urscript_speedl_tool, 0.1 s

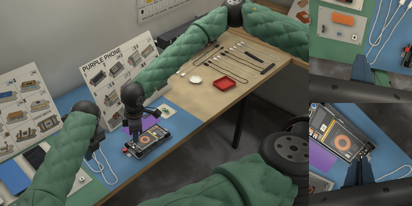R -75 916 902, 0 100 0, 12 0 -99, 9. L -226 852 754, -11 99 11, 72 0 69, 0. Base. Camera 994, 0 64 77, 100 0 0

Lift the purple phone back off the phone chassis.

speedl(in_tool([0.003, 0.000, -0.019, 0.01, -0.02, 0.48]), a=5) # right
rq_move(254) # right
speedl(in_tool([0.000, 0.000, 0.000, 0.00, 0.00, 0.00]), a=5) # left
rq_move(255) # left
set_base([0.000, 0.000, 0.00])
